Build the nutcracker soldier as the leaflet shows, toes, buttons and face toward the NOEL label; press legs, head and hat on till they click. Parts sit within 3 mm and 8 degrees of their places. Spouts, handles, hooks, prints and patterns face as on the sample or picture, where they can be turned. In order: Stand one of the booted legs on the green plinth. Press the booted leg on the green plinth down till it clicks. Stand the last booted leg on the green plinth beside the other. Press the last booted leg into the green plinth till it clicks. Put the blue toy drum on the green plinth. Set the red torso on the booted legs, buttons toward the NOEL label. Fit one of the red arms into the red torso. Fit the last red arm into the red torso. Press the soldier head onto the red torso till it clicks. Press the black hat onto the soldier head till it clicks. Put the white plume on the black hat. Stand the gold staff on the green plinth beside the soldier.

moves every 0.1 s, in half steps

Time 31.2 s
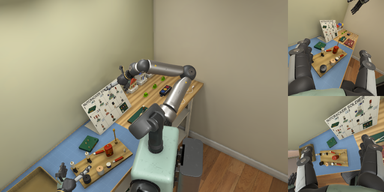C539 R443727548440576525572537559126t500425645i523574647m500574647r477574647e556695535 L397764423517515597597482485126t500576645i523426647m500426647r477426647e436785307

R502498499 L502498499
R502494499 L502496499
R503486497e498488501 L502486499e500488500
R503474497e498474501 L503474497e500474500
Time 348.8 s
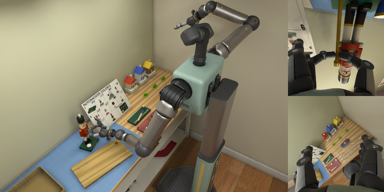C539 R568684667456576547590537525126t500425645i523574647m500574647r477574647e665652609 L391809534407510534466500406006t500515628i523412641m500491630r477419643e487763451

Lt500507500i500496498m500491500r500493497
Lt500509500i500490493m500488500r500489494
Lt500506501i500488491r500487492
Lr500487491
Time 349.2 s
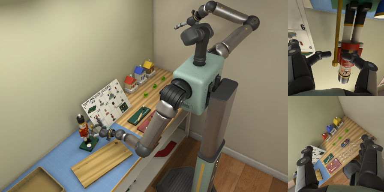C539 R568683667456576547590537525126t500425645i523574647m500574647r477574647e665652609 L391809534406510534466500406025t500523629i523403634m500480631r477407637e487763451

Lt500500501i500494494r500490492
Li500496496r500493495
Lt500499500i500497497
Lr500497497
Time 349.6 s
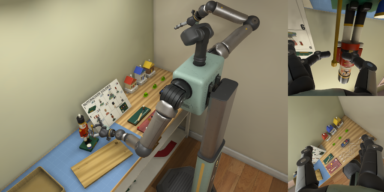C539 R568683667456576547590537525126t500425645i523574647m500574647r477574647e665652609 L391809534406510534466500406026t500523629i523399630m500479631r477399631e487763451

hold
Lr500499499
Li500499500
hold
L498498496
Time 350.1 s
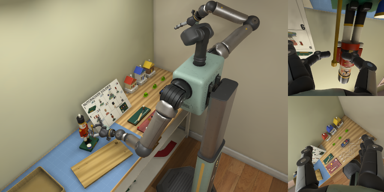C539 R568683667456576547590537524126t500425645i523574647m500574647r477574647e665652609 L391809534406510534466500406026t500523629i523397629m500479631r477398629e487763451

L499498492
L497498488
L497500488
hold
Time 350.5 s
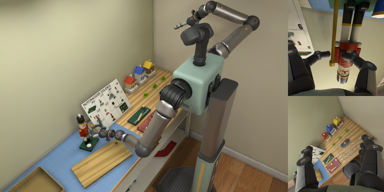C539 R568683667456576547590537525126t500425645i523574647m500574647r477574647e665652609 L390809532407510534466500406026t500523629i523397629m500479631r477398629e487763450

L500498494
L498498494
L498498494
L498498494
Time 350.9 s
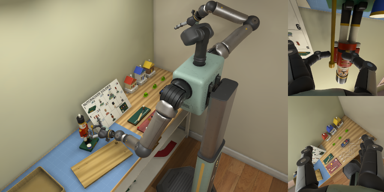C539 R568683667456576547590537525126t500425645i523574647m500574647r477574647e665652609 L389809532406510534466500406026t500523629i523397629m500479631r477398629e486763450

L500498494
L500500494
hold
hold
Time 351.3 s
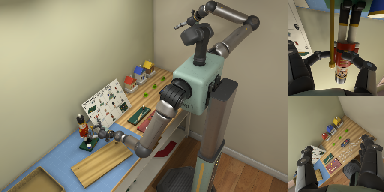C539 R568683667456576547590537525126t500425645i523574647m500574647r477574647e665652609 L389809531406510534466500406026t500523629i523397629m500479631r477398629e486762449

hold
L507498506e494498507
L514496512e497500508
L528492504
L544490491
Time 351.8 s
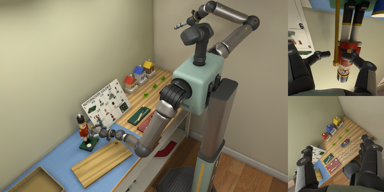C539 R568684667456576547590537524126t500425645i523574647m500574647r477574647e665652609 L392808532407510534466500406026t500523629i523397629m500479631r477398629e487762449

L552482479
L559478475
L564470471501500502500
L564464471
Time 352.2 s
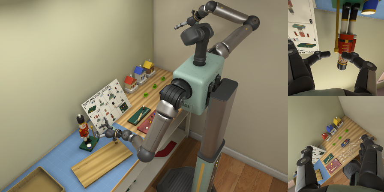C539 R568683667456576547590537525126t500425645i523574647m500574647r477574647e665652609 L405804527407510534466500406026t500523629i523397629m500479631r477398629e491761440

L558464474
L549468477
L536476483
L523484488
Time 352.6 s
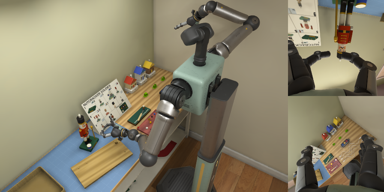C539 R568683667456576547590537525126t500425645i523574647m500574647r477574647e665652609 L415797523407510534466500406026t500523629i523397629m500479631r477398629e494758432

hold
L503496497
hold
hold
L489506505
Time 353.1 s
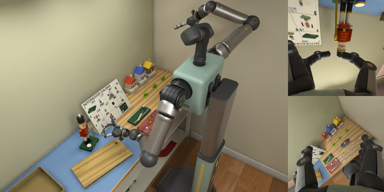C539 R568684667456576547590537524126t500425645i523574647m500574647r477574647e665652609 L416796522406510534466500406026t500523629i523397629m500479631r477398629e494758431

L476516510
L459524517e482510529
L447532524
L439532525
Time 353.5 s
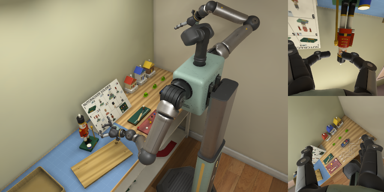C539 R568683667456576547590537525126t500425645i523574647m500574647r477574647e665652609 L408801526406509534466500406026t500523629i523397629m500479631r477398629e491760438

L443530524
L449524519
L460516514
L466510512
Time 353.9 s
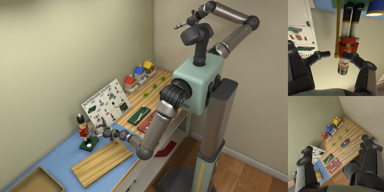C539 R568683667456576547590537525126t500425645i523574647m500574647r477574647e665652609 L397807531406509534466500406026t500523629i523397629m500479631r477398629e488763447

L470508510
L477504512
L488504512
L496500506
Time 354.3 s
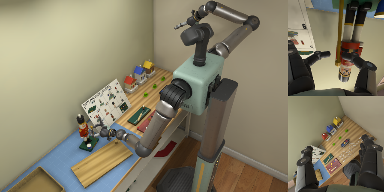C539 R568683667456576547590537524126t500425645i523574647m500574647r477574647e665652609 L391808534406509534466500406026t500523629i523397629m500479631r477398629e487763451

hold
Lt500498500m500502500
Lt500495500m500505500
hold
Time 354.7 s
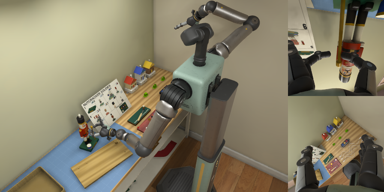C539 R568683667456576547590537525126t500425645i523574647m500574647r477574647e665652609 L391808535406509534466500406023t500521629i523397629m500481631r477398629e487763452

Lt500496500m500505500
Lt500497500m500505500
Lt500497500m500505500
Lt500497500m500505500
